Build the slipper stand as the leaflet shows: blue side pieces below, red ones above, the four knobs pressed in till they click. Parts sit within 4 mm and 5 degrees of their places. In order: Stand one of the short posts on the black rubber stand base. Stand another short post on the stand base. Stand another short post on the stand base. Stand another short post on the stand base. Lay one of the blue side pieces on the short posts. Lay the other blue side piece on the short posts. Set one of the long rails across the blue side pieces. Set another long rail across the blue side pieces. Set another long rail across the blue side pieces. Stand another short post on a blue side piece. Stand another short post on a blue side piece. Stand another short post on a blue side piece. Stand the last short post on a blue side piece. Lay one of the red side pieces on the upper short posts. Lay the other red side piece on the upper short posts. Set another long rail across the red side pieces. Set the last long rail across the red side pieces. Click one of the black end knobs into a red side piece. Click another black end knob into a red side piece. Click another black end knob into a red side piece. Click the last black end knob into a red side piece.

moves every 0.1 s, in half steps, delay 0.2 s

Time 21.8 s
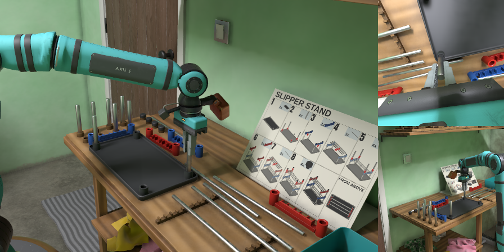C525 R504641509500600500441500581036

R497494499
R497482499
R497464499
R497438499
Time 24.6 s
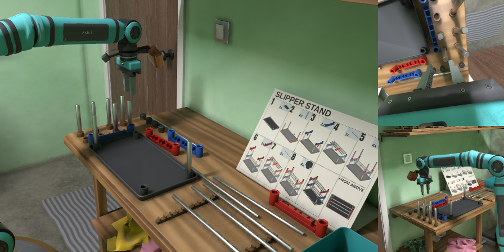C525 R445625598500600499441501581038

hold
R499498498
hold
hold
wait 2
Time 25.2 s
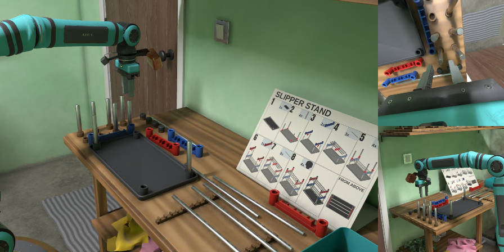C525 R444627599500600500441500581038

hold
R498496496
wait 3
R499508498
R499520498
R498542496
R498556496502498499500
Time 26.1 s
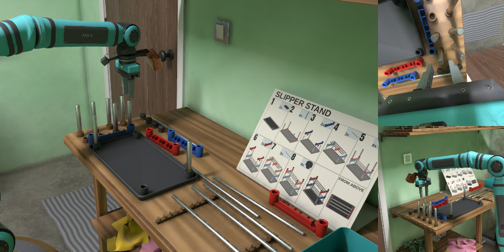C525 R444629599500600500441500581038

R498560496
R498552496
R497536497
R497524497
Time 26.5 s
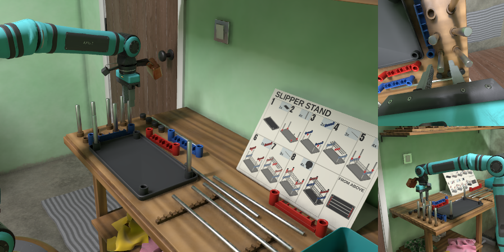C525 R444639598500600500441500580038

hold
R499502498
hold
R499498498500500500462
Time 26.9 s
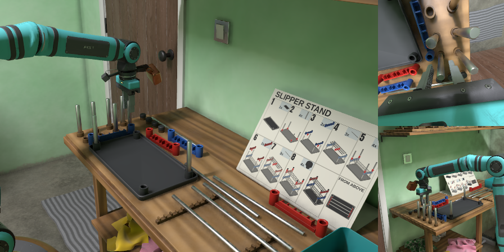C525 R444643598500600501441500580038

hold
hold
hold
hold
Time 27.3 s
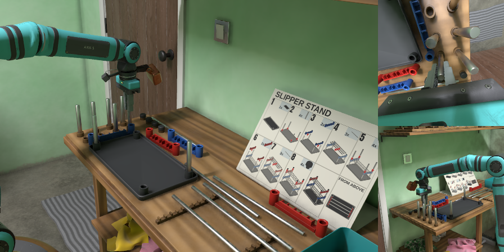C525 R444643598500600500441500580015

hold
R499484498
R499468498
R501442493
R504424485
R515424468
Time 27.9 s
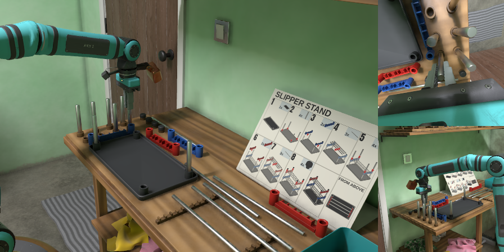C525 R444638598500600500441500580015

R524438449
R534466427
R537490414498502501500
R535512418
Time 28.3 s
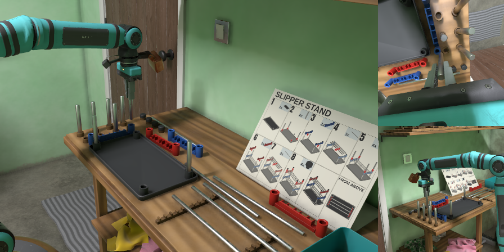C525 R448627590500600501441499580015

R526522434
R516524461
R506520482
R500512496
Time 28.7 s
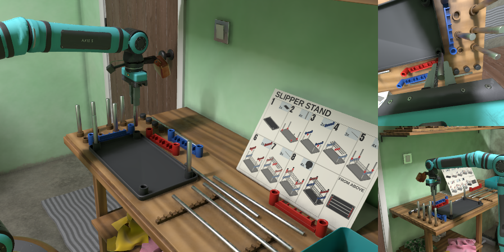C525 R454631578499600500441499581015

hold
R499498498
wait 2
R498500496
R496504495
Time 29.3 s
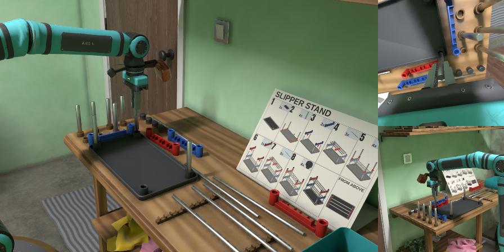C525 R454632578500600500441500581015

R496508495
R496510495
R497510497
R498510496
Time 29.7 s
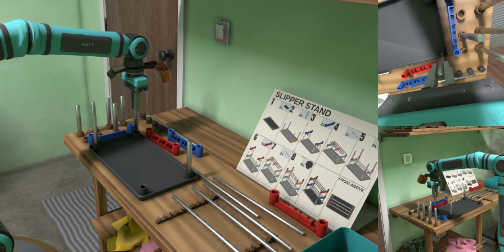C525 R454634577500600500441500581015

R499510498
R499512498
R497512497500500500500
R497510497
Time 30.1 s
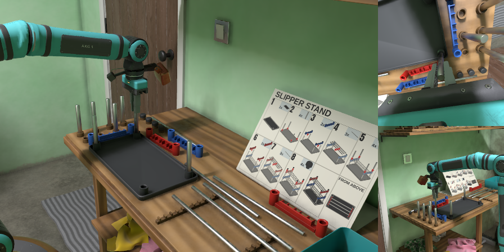C525 R454636577500600500441500581015

R498510496
R499512498
R499512498
R499512498
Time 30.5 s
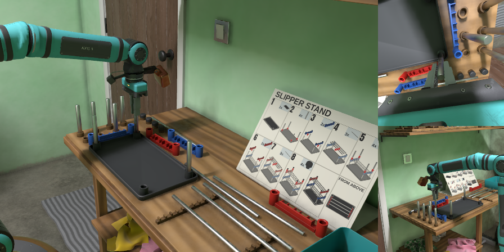C525 R454639577500600500441500581015

R497510497
hold
hold
R499500498
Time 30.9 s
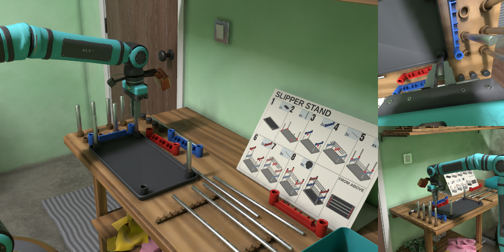C525 R454641577500600500441500581015

hold
hold
R499498498
hold
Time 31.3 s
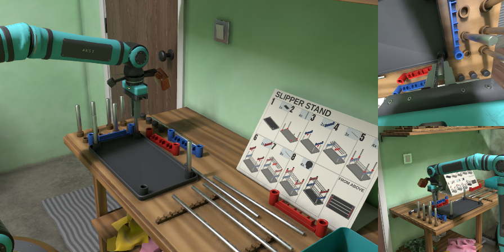C525 R454641577500600500441500581015

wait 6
R499498498500500500523
hold
hold
hold
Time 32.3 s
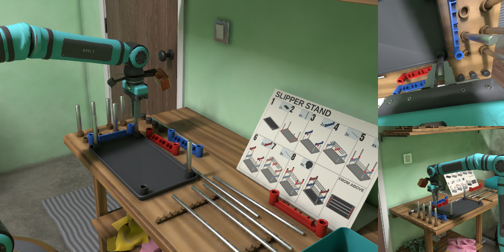C525 R454641577500600500441500581025

hold
R497486497
R497472497
R497446497
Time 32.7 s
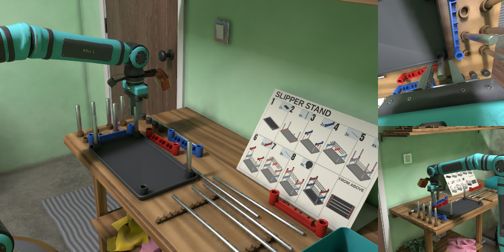C525 R454641577500600500441500581038

R497424499
R485418506
R465428515
R437450531
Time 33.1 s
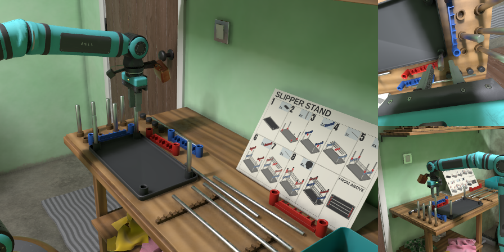C525 R453629578500600500441500581038

R413470546
R407492548
R416508542
R441520530
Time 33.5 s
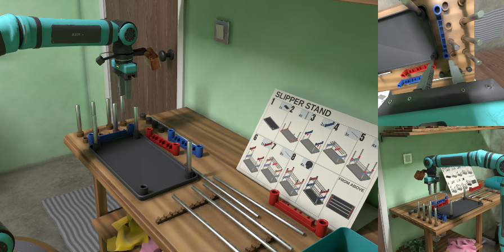C525 R439623585500600500441500581038

R467524514
R486520504
hold
hold
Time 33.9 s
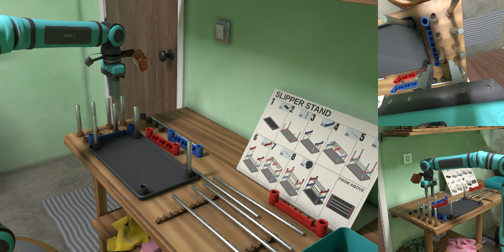C525 R432627589500600500441500581038

hold
R499508498
R497520499
R497542499
R495556498
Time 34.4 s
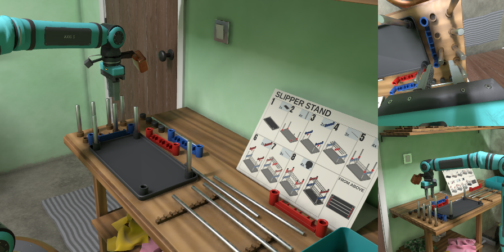C525 R432628589500600500441500581038

R497558499
R497552497
R499536498
R499522498
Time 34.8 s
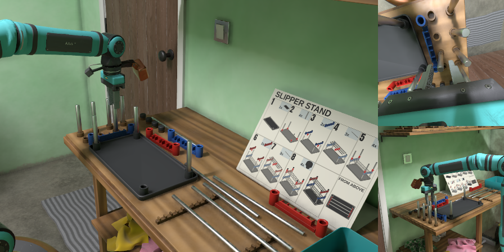C525 R431638589500600500441500581038

R499510498
hold
hold
R498496496502498499462
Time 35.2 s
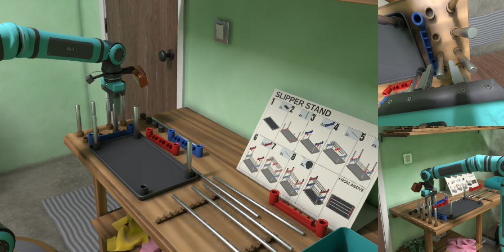C525 R431643589500600500441500581038

hold
R499496498500500500500
hold
hold
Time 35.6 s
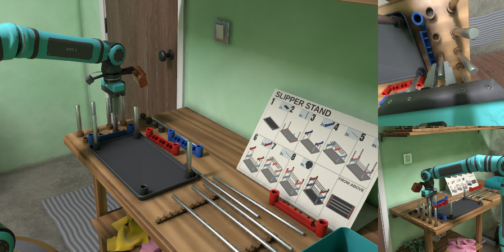C525 R431643589500600500441500580015

hold
R497484499
R498468496
R502446488
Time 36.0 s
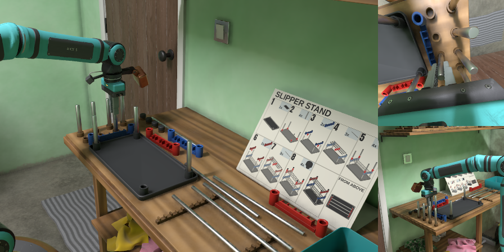C525 R431643589500600500441500581015

R507434475
R519436446
R529448416
R540462394
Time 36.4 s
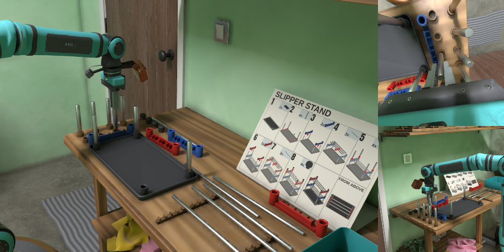C525 R432634587500600500441500581015

R542472384
R544480379
R543486377
R545488376499500498500
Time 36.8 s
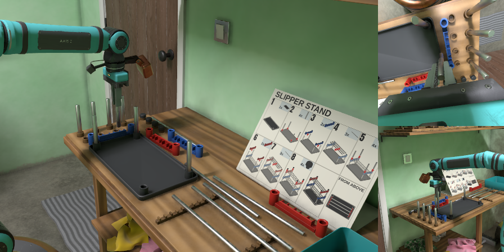C525 R439627568499600501441499581015

R545490376
R545492376
R545494376
R544494379
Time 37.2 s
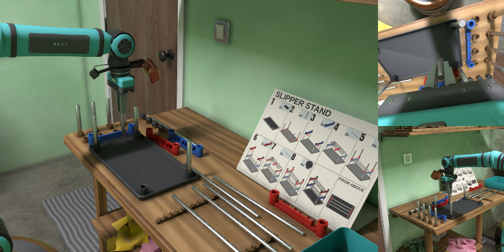C525 R448625546499600501441499581015

R544494379
R545496376
R545498376
R545500376
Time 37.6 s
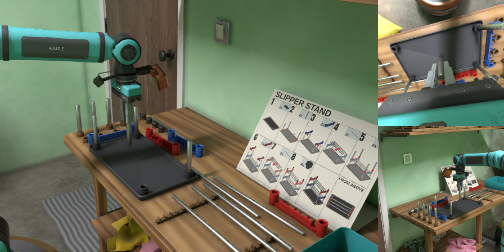C525 R456624524500600501441499581015

R544504379
R545508381
R541514387
R534524405
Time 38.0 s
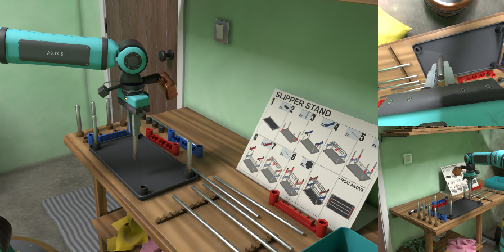C525 R465625502500600502441499581015

R524532429
R515534459
R506528482
R500516496
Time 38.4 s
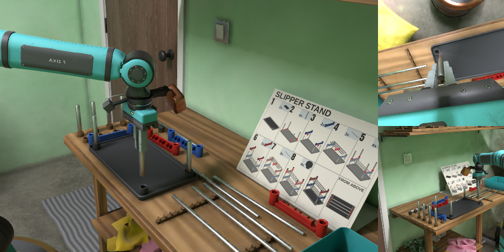C525 R471629486500600501441499581015

hold
hold
hold
hold
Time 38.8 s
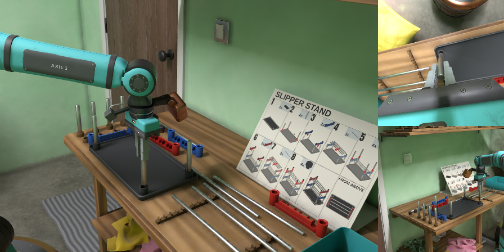C525 R471633485500600500441500581015

hold
hold
R496498502
hold
hold
R498498501
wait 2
R497500499
R497504497
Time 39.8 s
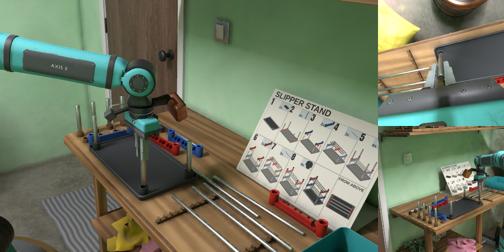C525 R471633485500600500441500581015

R497506497
R497508499
R498510501
R498512501
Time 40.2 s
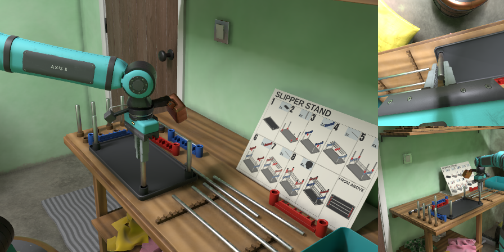C525 R471634484500600500441500581015

R497512499
R498512501
R498512501
R498510501
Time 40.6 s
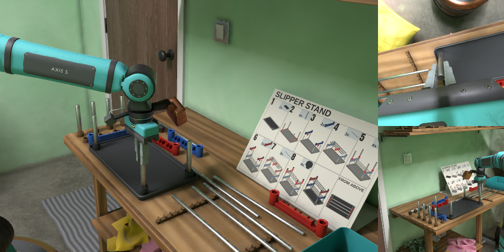C525 R471637484500600500441500581015

R498510501
R498510501
R498512501
R498512501
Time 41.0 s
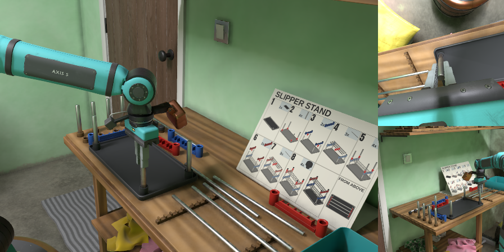C525 R471639484500600500441500581015

R498510501
hold
hold
R497500499500500500523
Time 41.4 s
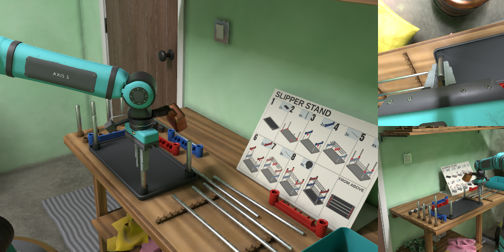C525 R471641484500600500441500581015

hold
hold
R498498501
R498496501
